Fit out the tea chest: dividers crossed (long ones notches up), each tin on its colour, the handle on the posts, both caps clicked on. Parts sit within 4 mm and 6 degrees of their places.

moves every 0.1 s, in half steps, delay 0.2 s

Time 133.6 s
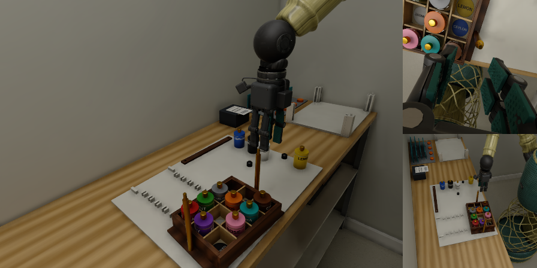C526 R534572392500600499574501567044e633448414

R524524604e535530544
R523524607e534532542
R522524605e532532541
R522522602503500500500e531532539
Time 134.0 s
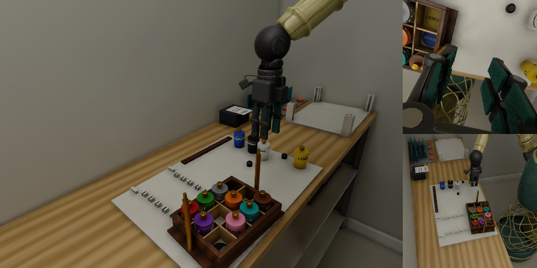C526 R539577414500600499574501567044e641455424

R522522605e530534538
R522526602e523534535
R521532598e519536534
R518546580e506536533
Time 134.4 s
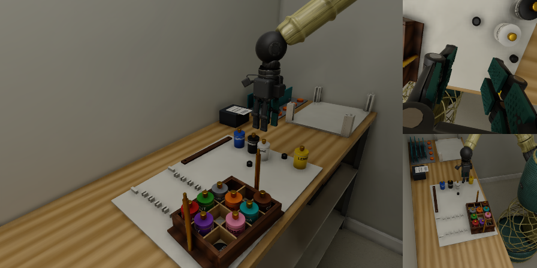C526 R544582436500600499574501567044e647463433

R512568557e489536532
R505572532e479530525
R500556513e477520516
R500532500e485510507
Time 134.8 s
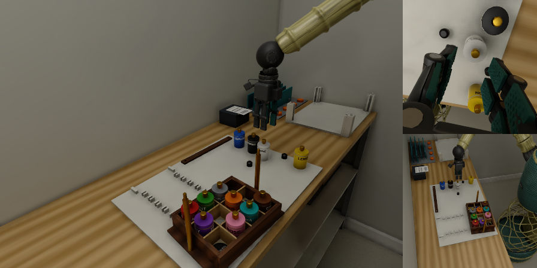C526 R547594451500600499574501567044e647471440

R500512497
hold
hold
R499500498
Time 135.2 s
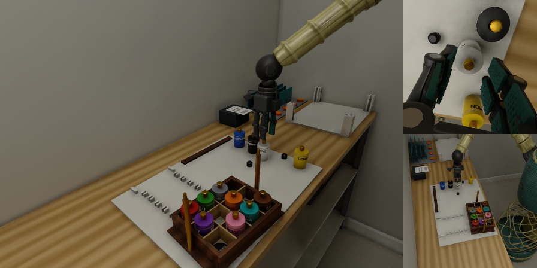C526 R547600452500600500574500567044e645472441

R500506497
R502518496
R502530496
R500536500
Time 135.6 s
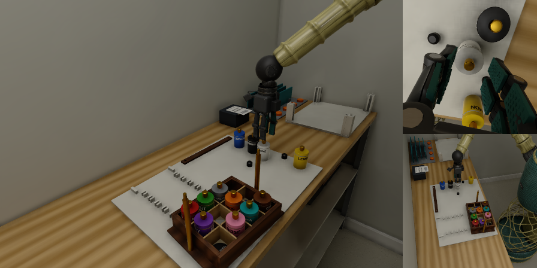C526 R547601452500600500574500567044e645472441

R500530500500500500485
R500516500
hold
hold
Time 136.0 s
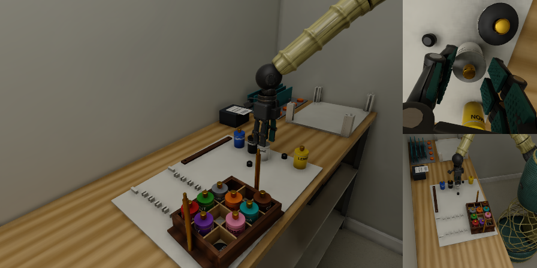C526 R548607452500600500574500567030e641474442

R499500498500500500471
hold
hold
hold
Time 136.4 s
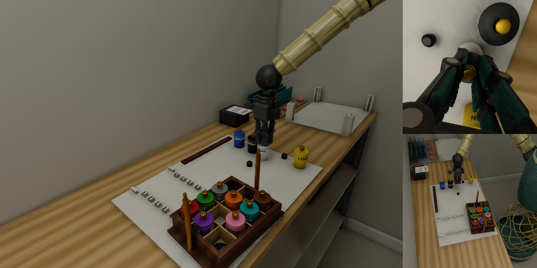C526 R548607452500600500574500567011e641474442

R502496499
R500484497e509496498
R497468492e512490493
R486460476e502482486
R475460456e487476480
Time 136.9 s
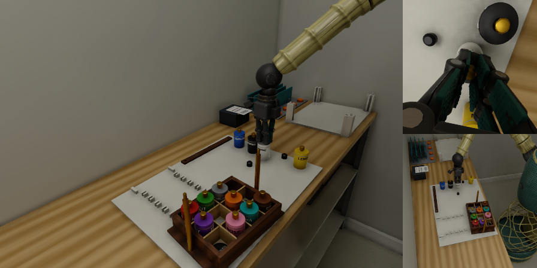C526 R548605451500600500574500567011e642474442

R461462431e468470472
R453468415e455468466
R450470407e450470466
R450468407e450470463
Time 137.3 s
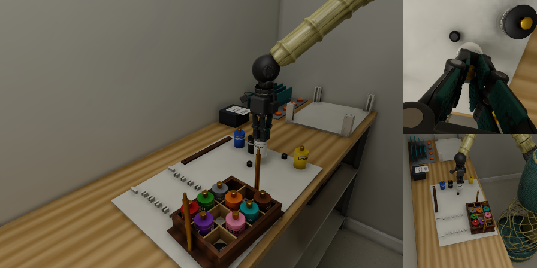C526 R540597438500600500574500567011e637467435

R449468407e452472462
R450468405e451474460
R450468405e451476460
R449468407e449478459
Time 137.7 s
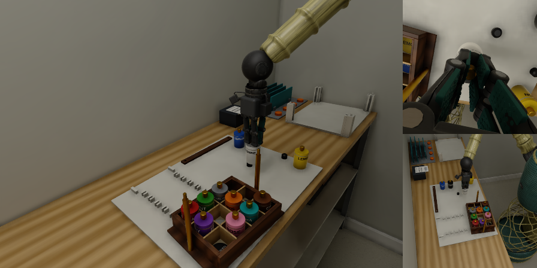C526 R529590418500600500574500567011e625460427

R449468407e450478456
R448468406e450480456
R448468406e451482455
R449468407e451484455
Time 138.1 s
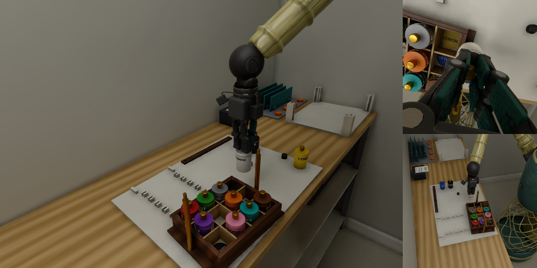C526 R520584401500600500574500567011e617456419

R451470409e453486453
R452474413e453490453
R455490421e451496457
R460512427e445504462
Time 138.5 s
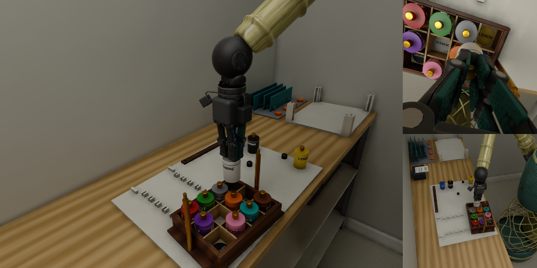C526 R508577379500600501574500567011e604452406

R471544447
R482568468
R493566488
R499546498
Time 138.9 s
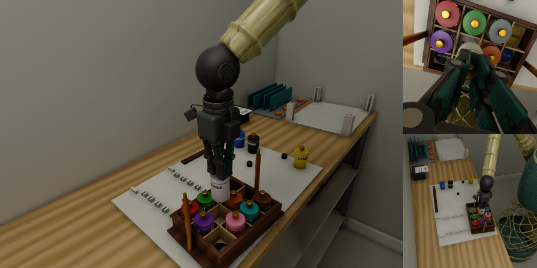C526 R501585367500600500574500567011e591454399

R503522500
hold
hold
hold
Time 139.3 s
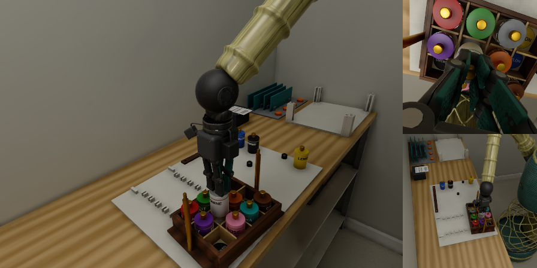C526 R501591367500600500574500567011e588456398

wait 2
R498506501e496508508
R498514501
R500526503
R498536501
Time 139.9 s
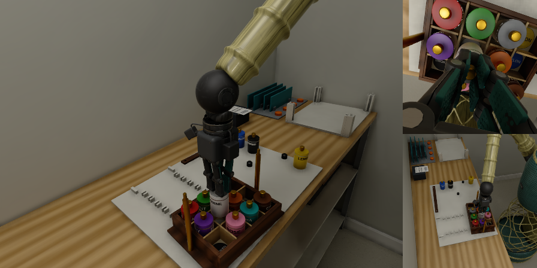C526 R501593367500600500574500567011e587457399

R499542498
R500544500
R500536500
R502526499e485514504
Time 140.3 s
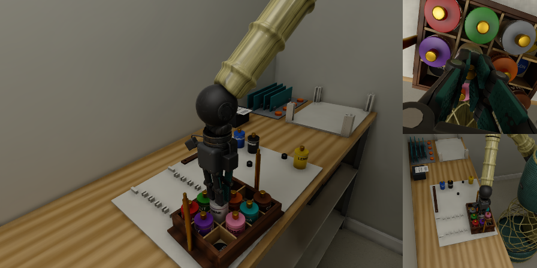C526 R501601367500600500574500567011e582460398

R502512499e492508506
Re498502501
R500500500
hold
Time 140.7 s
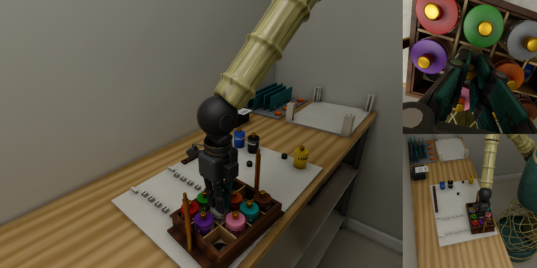C526 R501605367500600500574500567011e580461398

R500500500500500500517
hold
hold
hold
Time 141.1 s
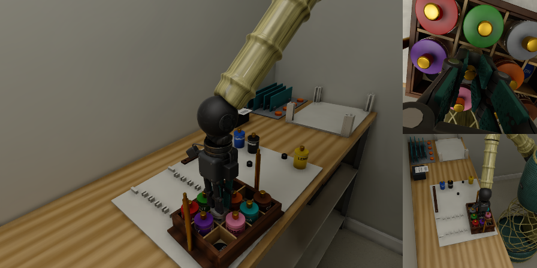C526 R501605367500600500574500567028e580461398

R500498500
R500484500
R500466500
R508440501
R519422505e558468512
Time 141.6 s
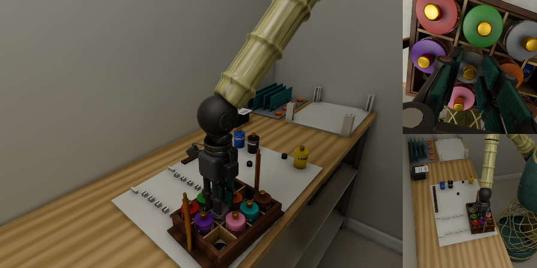C526 R501604367500600500574500567028e580461398

R544424514
R570444524499500498516
R588472530e584470523
R595496532e578478525
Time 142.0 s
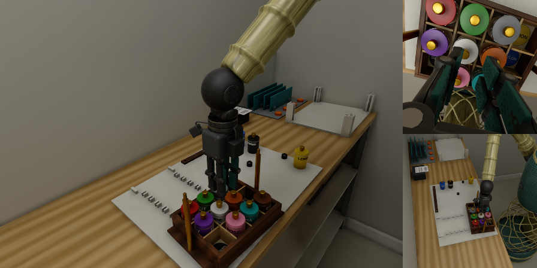C526 R506589368499600500574500567028e592454400

R599508534e575482524
R598512537e576484522
R596512541e577490523
R593512546502500499500e578494525
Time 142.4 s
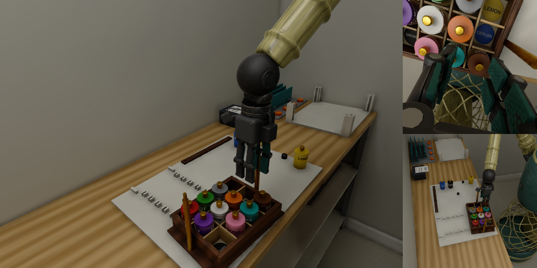C526 R528587376499600500574501567044e614448406

R590514556e579498529
R584514564e580502531
R577512572e580510533
R571512577e581516535
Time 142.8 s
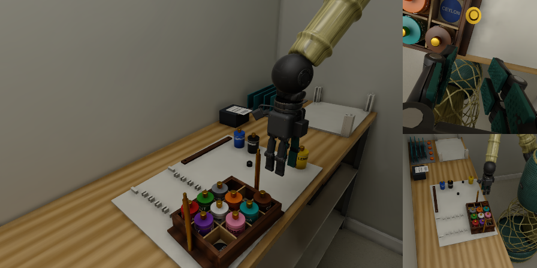C526 R545589385499600500574501567044e627447411

R563512586e579520535
R556512591e574524536
R550512595e570528534
R544512598e565530530
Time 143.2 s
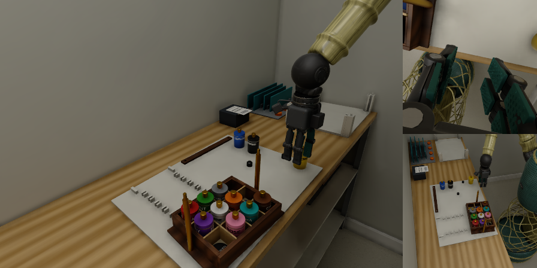C526 R562592404499600499574501567044e650452421

R543512599e562532530
R540510596e558530528
R535510582e547526521
R527510566e532522515
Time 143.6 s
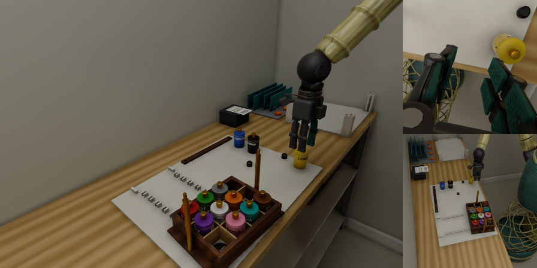C526 R571595422499600499574501567044e662457426

R515516539e510514510
R506520518e493508508
R501514507e488502504
Re493498501
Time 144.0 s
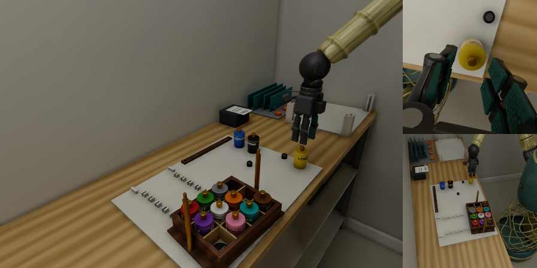C526 R577597435499600499574501567044e670463431

R500500500
hold
R499502498
R499512496
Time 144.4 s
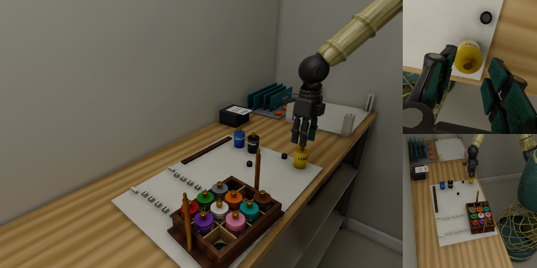C526 R578599436500600500574500567044e669463431

R501524494
R500534497e479510512
R499536498500500500485e478512515
R499524498e485508510
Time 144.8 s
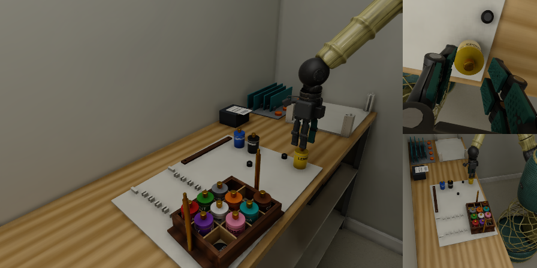C526 R578603436500600500574500567044e665464433

R499508498
hold
R500500500500500500471
R500500500
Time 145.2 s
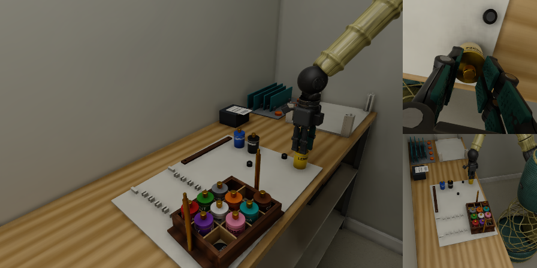C526 R578607435500600500574500567029e663465434

hold
hold
R499498498
R499486498
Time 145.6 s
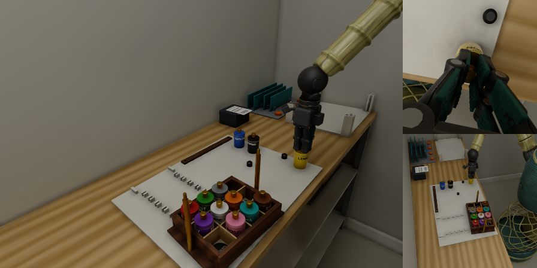C526 R578607435500600500574500567011e663465434

R495470497
R479464486
R462464474e480484488
R440474463e453484489
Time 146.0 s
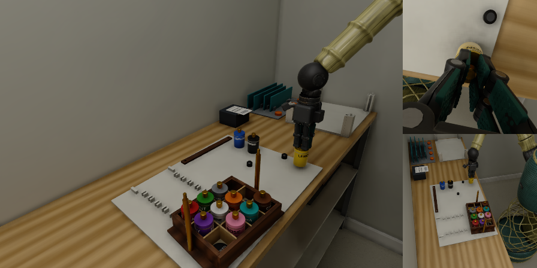C526 R576602434500600500574500567011e664463432

R424480456e430484489
R415482447e419484488
R412480444e418486486
R411480443e418488483
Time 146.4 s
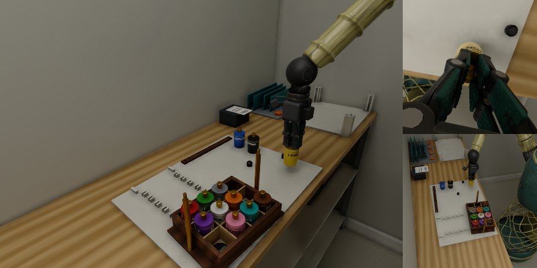C526 R563598427501600500574499567011e655460430

R411480446e421490481
R411480446e423494480
R411480446e423496477
R412480444e425498476
